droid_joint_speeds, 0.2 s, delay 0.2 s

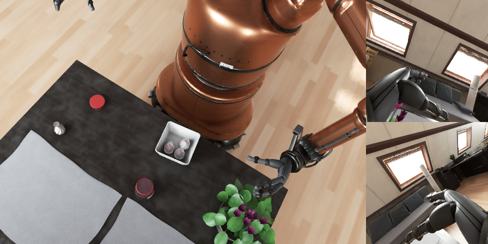R joints 79 54 8 122 -72 -86 66, 352 -412 832, 83 55 -3, 55 -83 11, 81, tips 13 -10 103, 18 89 104, 3 90 105, -11 90 102. L joints 50 67 4 98 -76 -85 64, 499 280 810, 52 -86 -4, -79 -46 -40, 81, tips 13 10 103, 18 -89 104, 3 -89 105, -11 -90 102. Torso joints 57. Camera 822 146 1597, -39 -11 -91, -52 85 12

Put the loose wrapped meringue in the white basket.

[0.00, 0.02, -0.02, -0.01, -0.01, -0.01, 0.00, 0.00, 0.000, 0.000, 0.000, 0.000, 0.000, 0.000, 0.000, 0.000, 0.000, 0.000, 0.000, 0.000, 0.00, 0.02, 0.00, -0.02, 0.00, 0.00, 0.00, 0.00, 0.000, 0.000, 0.000, 0.000, 0.000, 0.000, 0.000, 0.000, 0.000, 0.000, 0.000, 0.000, -0.086]
